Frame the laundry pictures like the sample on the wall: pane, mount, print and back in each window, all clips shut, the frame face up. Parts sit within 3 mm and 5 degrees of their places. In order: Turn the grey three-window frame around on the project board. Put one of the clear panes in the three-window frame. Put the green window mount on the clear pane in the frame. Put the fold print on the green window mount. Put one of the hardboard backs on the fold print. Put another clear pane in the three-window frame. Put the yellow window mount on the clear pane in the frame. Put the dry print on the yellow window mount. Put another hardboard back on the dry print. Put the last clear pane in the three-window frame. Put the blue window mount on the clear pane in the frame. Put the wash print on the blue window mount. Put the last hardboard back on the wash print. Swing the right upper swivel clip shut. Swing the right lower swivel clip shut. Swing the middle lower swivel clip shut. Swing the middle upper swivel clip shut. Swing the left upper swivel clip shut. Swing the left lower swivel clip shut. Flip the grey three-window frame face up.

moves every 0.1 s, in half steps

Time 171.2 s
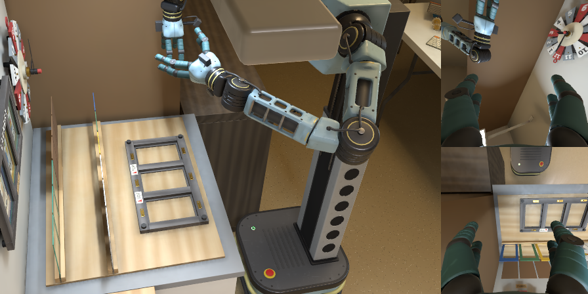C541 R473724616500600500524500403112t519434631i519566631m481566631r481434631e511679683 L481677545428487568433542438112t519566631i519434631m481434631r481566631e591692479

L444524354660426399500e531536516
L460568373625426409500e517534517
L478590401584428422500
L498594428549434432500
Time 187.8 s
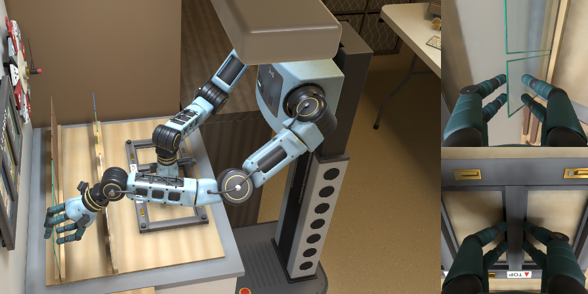C541 R475801538500600500524500403019t519483631i519519631m481519631r481483631e508758607 L407772467428567482565574516021t519518631i519481631m481482631r481519631e523738483

R522480505500530500500i500461476m500461476 Lt500495500i500505500m500506500r500495500
R522490508502542501500 Lt500495500i500505500m500506500r500495500
R516492508502546501500 Lt500495500i500505500m500506500r500495500
R508496509502548501500 Lt500499500i500505500m500501500r500499500
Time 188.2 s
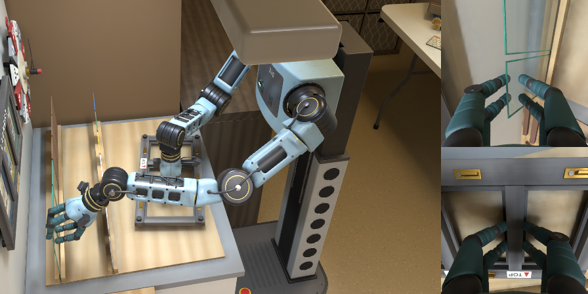C541 R478799539500600499503499400019t519483631i519519631m481519631r481483631e510760607 L407772467428567482565574516011t519513631i519486631m481487632r481514631e523738483

R502496510500548500500 Lt500497499i500504499m500505498r500496499
R501498511501548498500 Lt500494497i500508496m500510495r500491496
R498496512503546500500 Lt500491496i500512494m500515493r500486494
R498496512503546500500e499500502 Lm500513494
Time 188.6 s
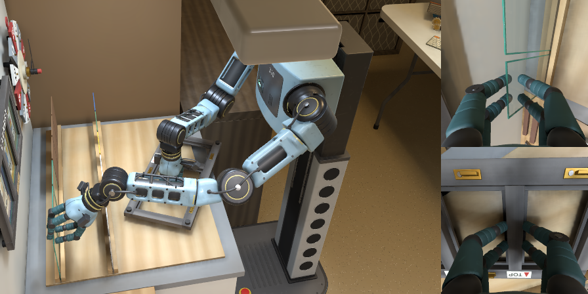C541 R478799540500600499475499403019t519483631i519519631m481519631r481483631e513761607 L407773467429568482566574516008t519512631i519489630m481489631r481513631e523738483

R497498513503546500500e495498506 Li500510496r500488495
R493498515502548501500 Li500509496
R492498516501548498500 Lm500511495
R490496518501548498500
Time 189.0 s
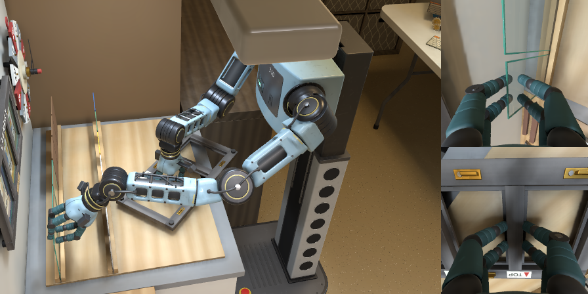C541 R477799542500600500452500412019t519483631i519519631m481519631r481483631e513762608 L407773467429568482566573516007t519512631i519489630m481490630r481513630e523737484

R492496519501546498500 L502496501499500504500
R492496519502546501500
R490498521502546501500e502504507
R489498522502548501500e494502513
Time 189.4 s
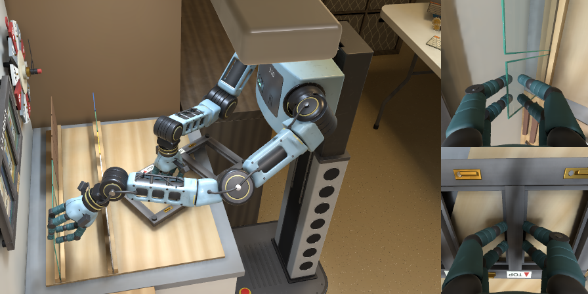C541 R475799545500600500427500432019t519483631i519519631m481519631r481483631e515763608 L408773467429568482566574516007t519512631i519489630m481490630r481513630e524738483

R489496522501548498500e494502510
R489496522501548498500e501502506
R489496522501546498500
R491498524501546498500
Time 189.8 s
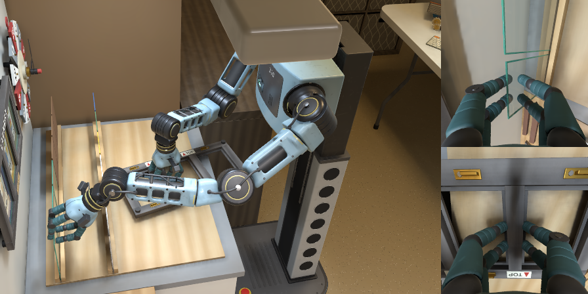C541 R473799549500600500410500456019t519483631i519519631m481519631r481483631e515764610 L408773467429568482566574516007t519512631i519489630m481490630r481513630e524738483

R489498525501546498500
R489498525501548498500
R489496525500548500500e502502507
R491498524500546500500e496502515
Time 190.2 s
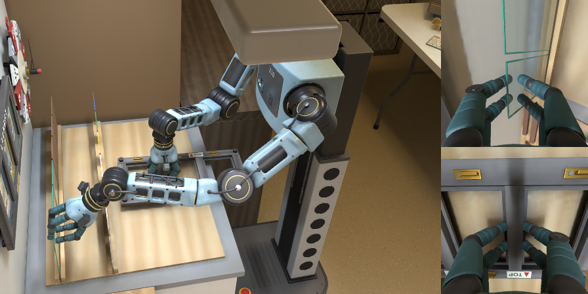C541 R471799553500600500401500483019t519483631i519519631m481519631r481483631e517765610 L408773467429568482566574516007t519512631i519489630m481490630r481513630e524738483

R492498525500546500500e497502513
R499496526501546498500
R505496528501548498500
R509496526501548498500
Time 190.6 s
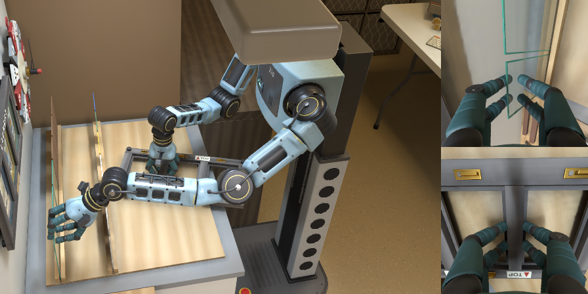C541 R470799557500600500401500511019t519483631i519519631m481519631r481483631e519766612 L407773467429568482566574516007t519512631i519489630m481490630r481513630e524737483

R508498525500548500500
R504498524500546497500e507506511
R499498523500546497500e500504513
R493498520501546498500e498502509
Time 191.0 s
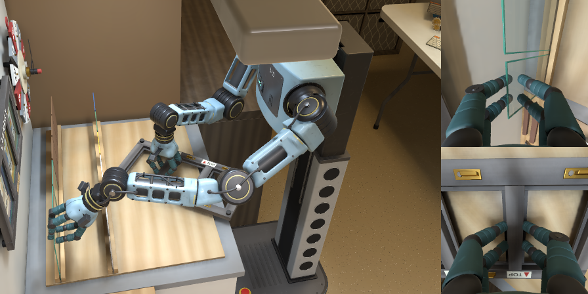C541 R471799561500600500408500539019t519483631i519519631m481519631r481483631e521767614 L408773467429568482566574516007t519512631i519489630m481490630r481513630e523738483

R489496517500548500500
R484496513500548500500e499498494
R481496510498546499500e487496500
R475498508498546499500e483492499
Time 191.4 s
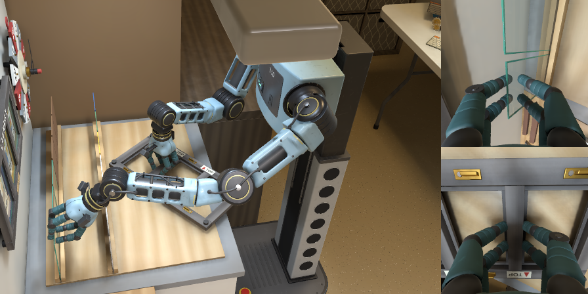C541 R468799563500600501423500563019t519483631i519519631m481519631r481483631e521767613 L408773467429568482566574516007t519512631i519489630m481490630r481513630e524738483

R471498507498546499500
R471496504498548499500
R475496502498548499500e486490488
R479496500500546500500e481490495
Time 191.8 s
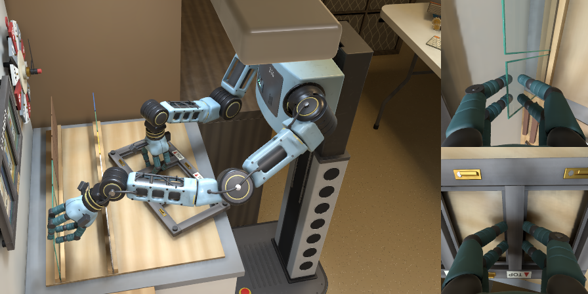C541 R463799564501600500441500580019t519483631i519519631m481519631r481483631e519766611 L407773467429568482566574516007t519512631i519489630m481490630r481513630e524738483

R477498499500546500500e483490496
R471502497499546502500
R468508494497546500500
R475512495497532500500
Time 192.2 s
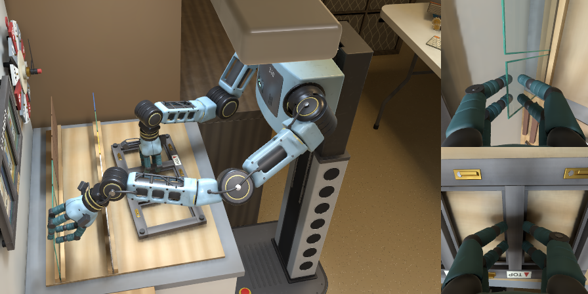C541 R458800563500600501469500595019t519483631i519519631m481519631r481483631e516764610 L408773467429568482566574516007t519512631i519489630m481490630r481513630e524738483

R488516498
R499512502
Rt500527486
hold
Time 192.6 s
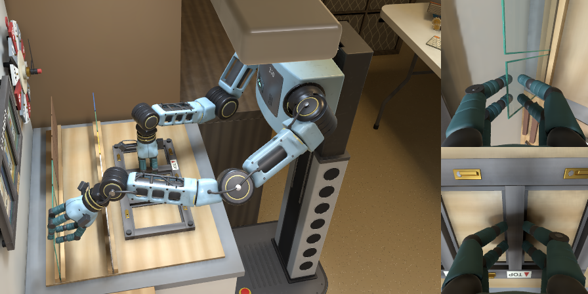C541 R456802563500600500475501597019t519483631i519519631m481519631r481483631e516763609 L408773467429568482566574516007t519512631i519489630m481490630r481513630e524738483

hold
R502500501502500501500t500514494i500478491m500478491r500521490 L503486503500500500500
R502498501t500501500i500501500m500501500r500501500 L509476505501500496500
R502492501t500498500i500502500m500502500r500498500 L524470509502500488500
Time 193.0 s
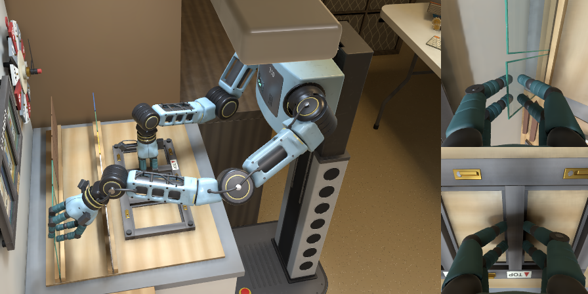C541 R456802563500600500475500597022t519482631i519521631m481520631r481482631e516763609 L408771468430569483567572517006t519512630i519490630m481491630r481512630e523737483

R500484503t500496500i500504500m500504500r500496500 L539470512504500485500t500491496i500508497m500510496
R500468503 L557460516
R500454503 L567442520500500500500i500506498m500507498
R495456506502490501500t500498500i500500499m500500499r500498500 L567416520494500516500t500496499e562518448
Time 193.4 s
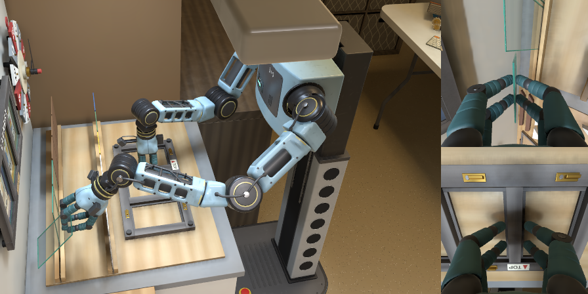C541 R456797563500600500475500597028t519479631i519523631m481523631r481479631e515763608 L417763470433572483570569517000t519507628i519492629m481494629r481509629e528739478

R488466511502480504500i500499500m500499500r500498500 L560394519493500528500
R479474516505470507500i500499500m500499500 L556382521492500535500t500497499m500507497
R473472519505462509500t500499500i500500501m500500501 L557382529492500535500
R469470521505458509500m500501500 L568402549493500530500i500506497
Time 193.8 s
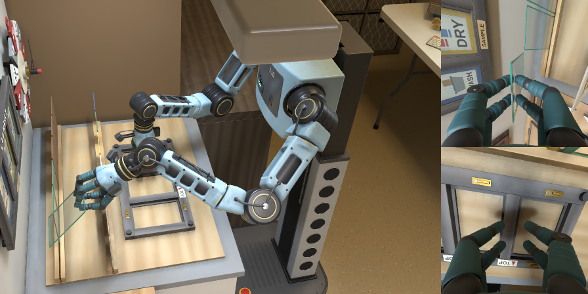C541 R453793565496600502461497592029t519477631i519523631m481522631r481477631e512762610 L426746472422559480558580515000t519507629i519492629m481493629r481508629e539741470

R468468523505456509500i500501500 L580426570495500522500m500506497
R469470524505456509500 L589456587497500513500
R469470524507456511500 L593480598
R469470524505456512500 L593494604500500500500i500505498
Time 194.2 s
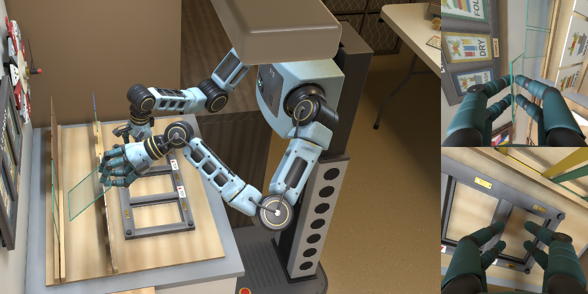C541 R447787569489599504436490576030t519477631i519523631m481523631r481477631e507760614 L442736487416550479549586513000t519507629i519492629m481493629r481508629e547744467

R468468523505458512500 L593500604500500497500e515518507
R468468523507458511500 L593502604501500496500e507516511
R468470523505458509500 L592506605
R468470523505456509500 L579518608
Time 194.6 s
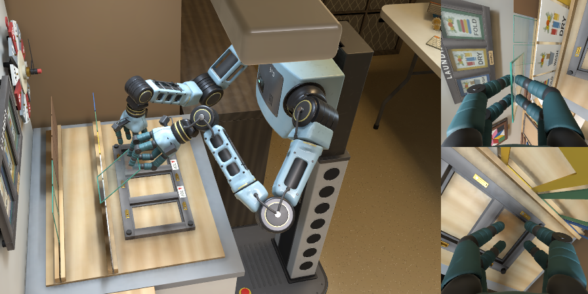C541 R441782573482598504420483557030t519477631i519523631m481523631r481477631e503758618 L457737504417552479550586513000t519507629i519492629m481493629r481508629e549747469

R469470524505456509500 L560534613
R469470524507456511500 L533554614
R468470523505458512500 L509570611499500502500
R468470523505458512500 L495580608
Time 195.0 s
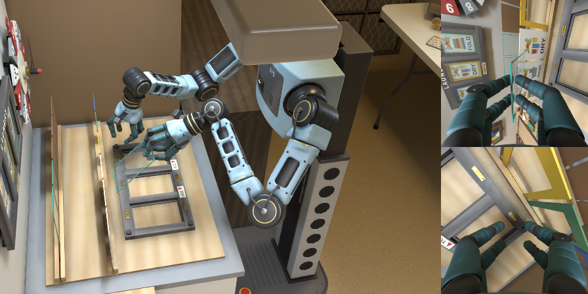C541 R435777576475597501409476534030t519477631i519523631m481523631r481477631e499756624 L463747523417552478550586513000t519507629i519492629m481493629r481508629e546754477

R469468521504458511500e475482536 L491584607500502503500e480536564
R471468522507456511500 L493580611500502503500e479532569
R469470524507456511500 L496572614499502504500e477528574
R468468523507456511500 L501562621e476526584
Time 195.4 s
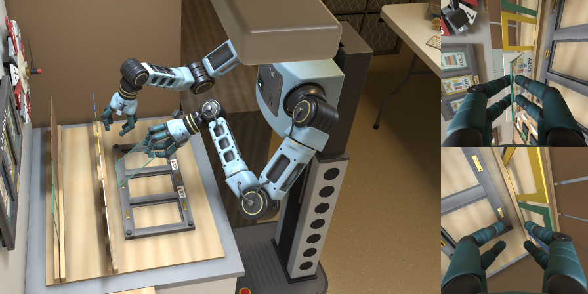C541 R430772580469595498405470512030t519477631i519523631m481523631r481477631e495753630 L461759539416550478549587512000t519507629i519492629m481493629r481508629e542760490

R468470523505458509500 L507552626500502503500e477522590
R469468521505458509500 L512544630500502503500e477518596
R465472520505458509500 L514540629500502503500e480512598
R447484508504468508500 L515538625500502503500i500506498e483506598
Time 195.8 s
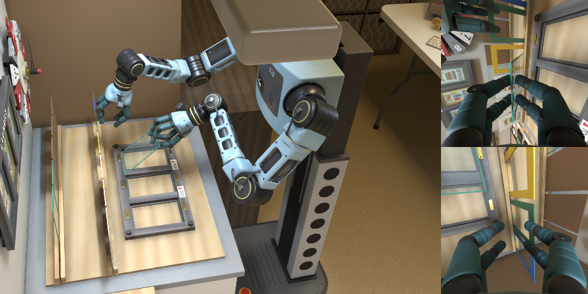C541 R423767584465593492408464483030t519477631i519523631m481523631r481477631e492750635 L463768564415548478547588511000t519507629i519492629m481493629r481508629e538763506

R431498495503480505500 L513534618500502503500
R444518489 L511528596
R468528491500496503500 L509522570i500506497
R491524495 L506512539502500501500
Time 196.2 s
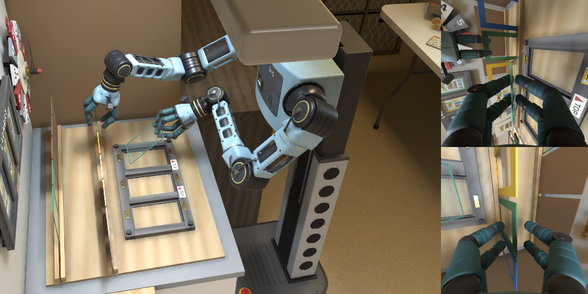C541 R414769583464593491410463477030t519477631i519523631m481523631r481477631e489745633 L464773579415547478546588511000t519507629i519492629m481493629r481508629e537763521

R500512497 L506504518
hold
hold
hold
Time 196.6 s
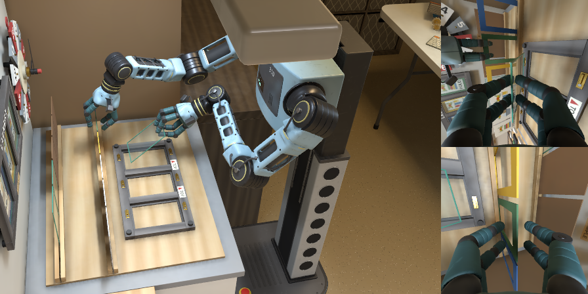C541 R414771583463593491410462477030t519477631i519523631m481523631r481477631e489746633 L465774582414547478545588512000t519508629i519492629m481493629r481508629e537763523

L501500498500502500500
hold
R504498498
R505498497
